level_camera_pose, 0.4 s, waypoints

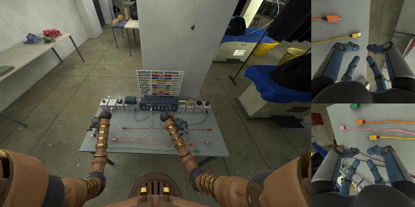R 254 884 421, 64 77 -3, -51 45 73, 39, tips 0 -29 179, 29 0 178, 1 30 178, -29 0 179. L -553 886 446, -64 77 3, -57 -45 -69, 39, tips 0 29 179, 29 0 179, 0 -29 179, -29 0 179. Base. Head 0 50. Camera 973, 0 77 64, 100 0 0
R563721355564577497449545573039t500500500i500500500m500500500r500500500 L362721362436577503443455431039t500500500i500500500m500500500r500500500 B500500500 E500500

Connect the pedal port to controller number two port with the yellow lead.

R562730341564577508437545563040 L359725356436577503443455432039
